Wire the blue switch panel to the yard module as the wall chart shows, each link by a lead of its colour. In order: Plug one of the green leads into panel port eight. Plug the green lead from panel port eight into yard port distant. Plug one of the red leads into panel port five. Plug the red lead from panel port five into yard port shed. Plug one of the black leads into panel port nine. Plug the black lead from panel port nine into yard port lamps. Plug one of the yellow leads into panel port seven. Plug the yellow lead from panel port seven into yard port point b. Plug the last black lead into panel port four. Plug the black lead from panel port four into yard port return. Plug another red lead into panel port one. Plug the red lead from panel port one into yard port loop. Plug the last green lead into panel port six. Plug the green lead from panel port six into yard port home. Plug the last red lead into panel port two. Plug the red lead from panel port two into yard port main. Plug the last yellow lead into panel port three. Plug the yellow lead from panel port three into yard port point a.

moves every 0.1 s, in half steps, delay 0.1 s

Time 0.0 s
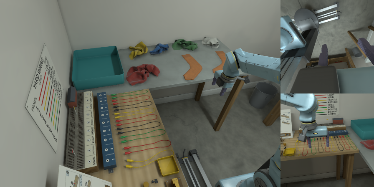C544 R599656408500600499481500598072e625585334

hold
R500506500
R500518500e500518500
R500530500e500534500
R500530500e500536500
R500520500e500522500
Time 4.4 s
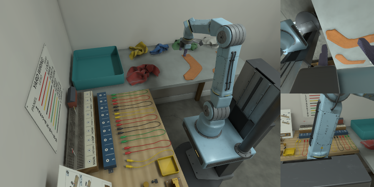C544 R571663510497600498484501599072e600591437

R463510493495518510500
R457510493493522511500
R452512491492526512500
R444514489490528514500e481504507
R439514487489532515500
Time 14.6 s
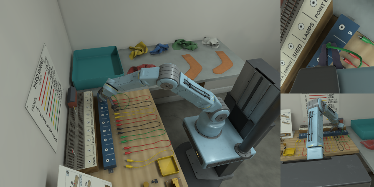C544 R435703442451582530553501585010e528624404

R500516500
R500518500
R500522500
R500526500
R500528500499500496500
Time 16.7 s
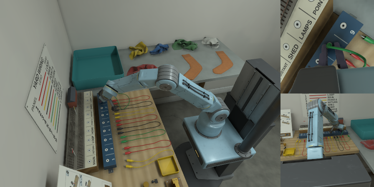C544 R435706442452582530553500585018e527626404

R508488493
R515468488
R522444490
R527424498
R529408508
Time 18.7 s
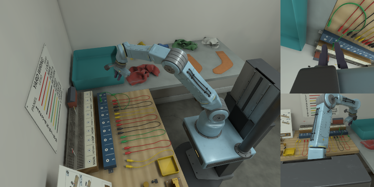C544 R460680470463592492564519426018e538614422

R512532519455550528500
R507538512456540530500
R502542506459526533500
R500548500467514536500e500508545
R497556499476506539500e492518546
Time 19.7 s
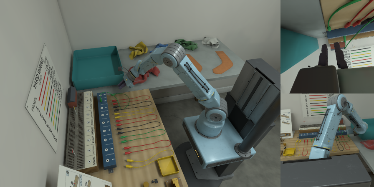C544 R460701472423558473533499405018e538618438

R500500500
hold
R495504498
R485514495498500501500
R472526489
R462538484499502503500
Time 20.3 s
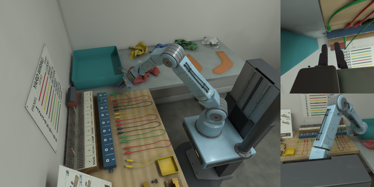C544 R459702472423558472533498405018e537619438

R459540483499504503500
R465540487
R476532492
R485522495
R492512497
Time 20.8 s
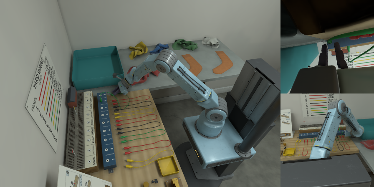C544 R450712468422557473531498405018e529628438

hold
R500500500500500500483
hold
hold
hold
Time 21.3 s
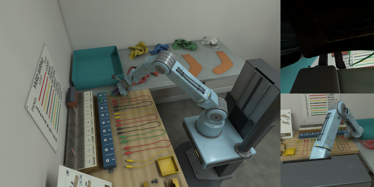C544 R449713468422557473531498405011e528628438

hold
hold
R500492500
R500478500
R500452500502500495500
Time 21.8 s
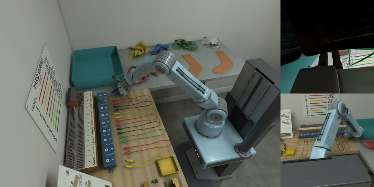C544 R449713468422557473531498405010e529628438

R501420502505500485500
R500406500510498477500
R498412501514496469500
R497420499523488466500
R497426497533476468500
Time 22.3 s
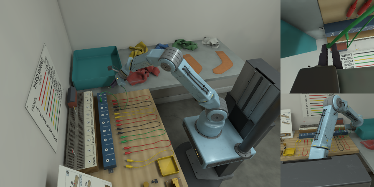C544 R449691468435573477534500406010e535618428

R493432488541460472500
R486446475545448477500
R481460462543438479500
R478474453540432481500
R475486445536428482500
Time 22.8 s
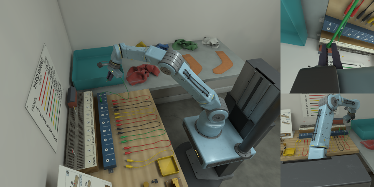C544 R446676463460591486569520430010e533620424

R475494439531426486500
R474496437529422491500
R474498437525418499500
R473498435522418502500
R474498437521420505500
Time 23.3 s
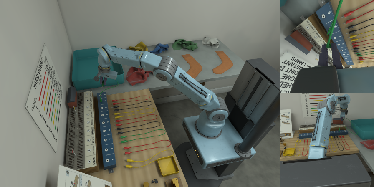C544 R439674445477597492597524508010e526626419

R474498437520418507500
R476496436519418510500
R477496438521420516500
R475496439521422522500
R477496440521422528500
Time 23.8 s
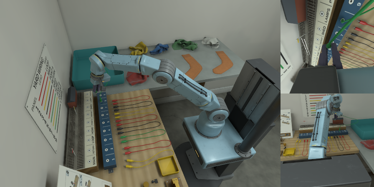C544 R433673430474596492566524571010e526627416

R477498445522426530500
R476504443525428533500
R474520443528432534500
R478544453525444531500
R482574468518462525500
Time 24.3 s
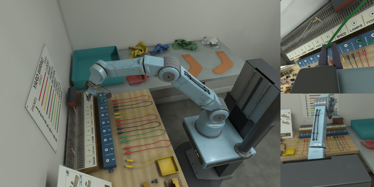C544 R426675414453588488498512599010e531621414

R485580484511478517500
R492560495
R498534501
R501512502500500500500
hold
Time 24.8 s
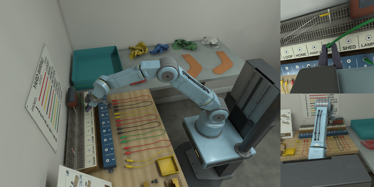C544 R423691409444582486477501597010e529623416

hold
R500502500502500499500
R500506500506500500500
R500510500
R500510500
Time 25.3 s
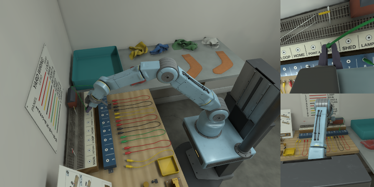C544 R423692409444582488477499597010e528624414

R501510502
R502512499
R502512499
R500510500
R500510500
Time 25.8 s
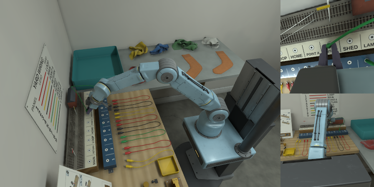C544 R423694409445582488477499597010e528624415

R500510500
R500512500
R500514500
R500514500
R500516500
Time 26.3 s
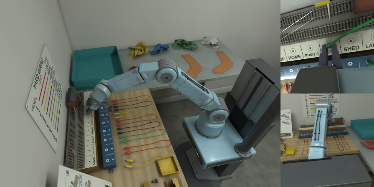C544 R423696409444582488477498597010e527625415

R500520500
R500522500
R500524500
R500522500
R500526500
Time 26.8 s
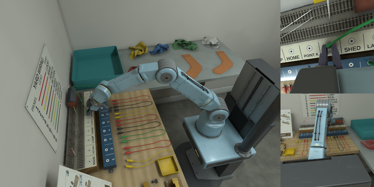C544 R423698409443581488477498597010e527625415

R500530500
R500532500
R498502501501500497500
R498502501500500496500
hold
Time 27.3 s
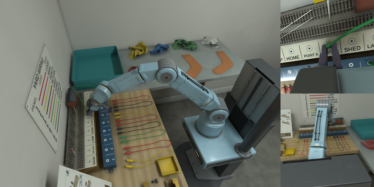C544 R423698409444582488477498597010e527625415

hold
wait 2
R500502500501502497510
R500502500501502497507
R500502500
hold
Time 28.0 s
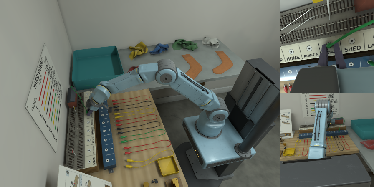C544 R423698409445583489477498597018e527625414

R502496499
R508488499
R517472500
R527450505
R532430511
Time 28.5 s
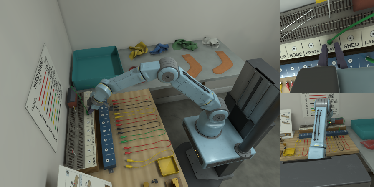C544 R426694409445583489478498597018e529623414

R533412520
R534410528496508495500
R539430536485528482500
R542454542476548471500
R538478539470562466500
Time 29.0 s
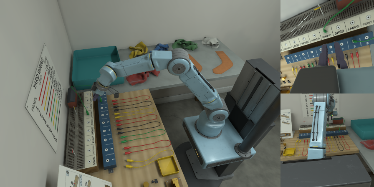C544 R437672418453587490497509600018e541612415

R534490534470572466500
R530498534473578468500
R529502532476580471500
R531504535477582474500
R533502537480584480500
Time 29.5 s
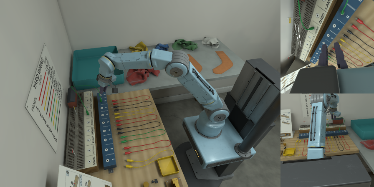C544 R445671426472596494561523576018e539613413

R534500539480584486500
R534500539479586491500
R534500539479586495500
R534500539478586498500
R536500538477584502500
